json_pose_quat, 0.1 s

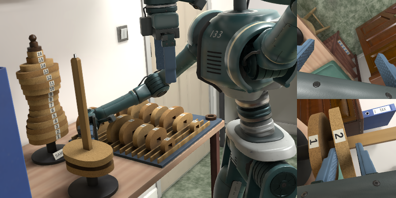R 521 -84 150, -3 100 -2, 0 2 100, 33. L 316 327 468, 0 0 -100, 0 100 0, 110. Base. Camera 436 1084 654, -10 -95 -31, -99 13 -8
{"right": {"position": [0.521, -0.084, 0.150], "rotation": [0.013, 0.009, -0.713, -0.701], "gripper": 0.033}, "left": {"position": [0.316, 0.327, 0.468], "rotation": [0.000, 0.000, -1.000, 0.000], "gripper": 0.110}, "base": [0.000, 0.000, 0.000]}

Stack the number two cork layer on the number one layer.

{"right": {"position": [0.521, -0.105, 0.152], "rotation": [0.015, 0.011, -0.713, -0.701]}}
